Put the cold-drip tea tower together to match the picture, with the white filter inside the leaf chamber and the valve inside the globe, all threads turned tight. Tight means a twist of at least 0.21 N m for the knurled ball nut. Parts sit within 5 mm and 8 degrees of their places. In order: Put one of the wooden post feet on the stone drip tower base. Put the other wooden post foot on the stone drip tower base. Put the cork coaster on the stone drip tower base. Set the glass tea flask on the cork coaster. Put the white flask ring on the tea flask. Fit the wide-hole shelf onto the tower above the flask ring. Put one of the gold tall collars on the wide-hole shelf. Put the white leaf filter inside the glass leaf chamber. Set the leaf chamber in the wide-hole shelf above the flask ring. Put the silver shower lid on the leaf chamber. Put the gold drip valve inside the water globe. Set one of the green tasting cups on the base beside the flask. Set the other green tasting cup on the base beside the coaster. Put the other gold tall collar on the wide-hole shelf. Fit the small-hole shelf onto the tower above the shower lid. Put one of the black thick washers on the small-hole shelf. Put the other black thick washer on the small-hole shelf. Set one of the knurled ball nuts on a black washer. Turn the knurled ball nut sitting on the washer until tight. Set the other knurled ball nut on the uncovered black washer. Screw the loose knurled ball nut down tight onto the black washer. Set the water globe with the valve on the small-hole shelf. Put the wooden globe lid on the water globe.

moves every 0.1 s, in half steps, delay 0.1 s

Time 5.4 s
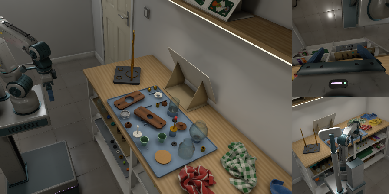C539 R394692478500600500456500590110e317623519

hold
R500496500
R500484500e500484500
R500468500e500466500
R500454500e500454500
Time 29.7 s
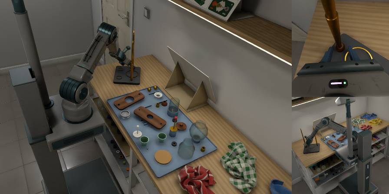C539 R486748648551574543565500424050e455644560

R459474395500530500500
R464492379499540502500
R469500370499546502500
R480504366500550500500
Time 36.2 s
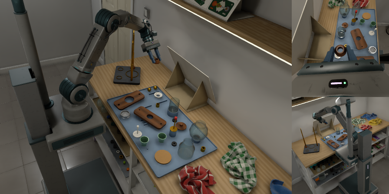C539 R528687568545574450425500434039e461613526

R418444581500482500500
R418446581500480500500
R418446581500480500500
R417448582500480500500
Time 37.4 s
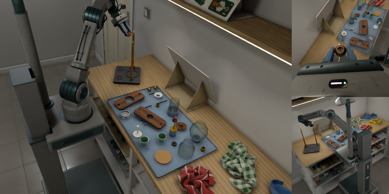C539 R482667612560574469454500411039e442616542

R492506507
hold
hold
hold
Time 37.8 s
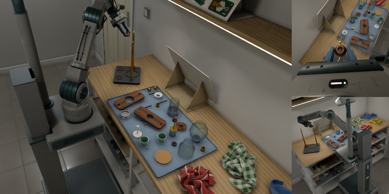C539 R481668613560574469455500411039e441617543

hold
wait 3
R516504492
R532508484e521494486
R547516478
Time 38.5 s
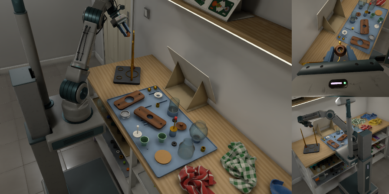C539 R482668613560574469455500411039e442617543

R548520477
R532524484
R512524494
R503528500
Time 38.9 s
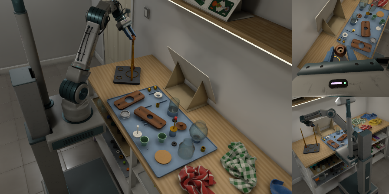C539 R491672608560574469454500411039e446616540

R500532500
R501534498
R500534500
R500538500
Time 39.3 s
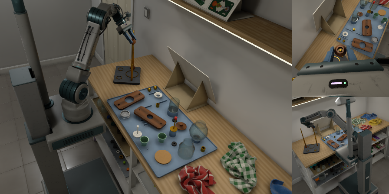C539 R491679608560574469455500411039e447617541

R500546500
R500570500
R500592500
R500606500
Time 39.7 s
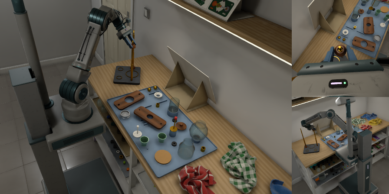C539 R491689608560574469454500411039e448619543

R500604500
R500586500
R500562500
R498540499
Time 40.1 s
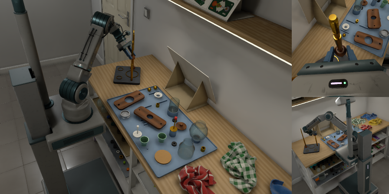C539 R491710608560574469454500411039e450625548

R498524499
R500512500
hold
hold
